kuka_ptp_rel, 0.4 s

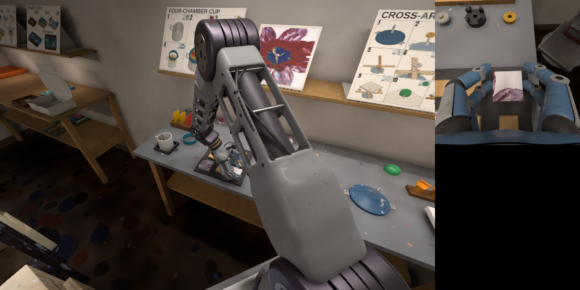R joints -2 53 100 148 -63 70, 723 -100 46, -45 -49 -75, -73 69 -2, 53, tips 18 -35 147, 18 34 146, -18 35 147, -18 -35 147. Torso joints 445. Base. Head -20 40. Camera 276 161 625, 72 -26 -64, -35 -94 0

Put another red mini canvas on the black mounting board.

PTP_REL {A1 0.01, A2 0.70, A3 -0.21, A4 -0.14, A5 0.42, A6 0.29}
GRIP(64.1)
SET_thumb({thumb_x 0.0, thumb_y -5.0, thumb_z 0.0})
SET_index({index_x 0.0, index_y 5.8, index_z 0.0})
SET_middle({middle_x 0.0, middle_y 7.6, middle_z 0.2})
SET_ring({ring_x 0.0, ring_y -7.2, ring_z 0.4})
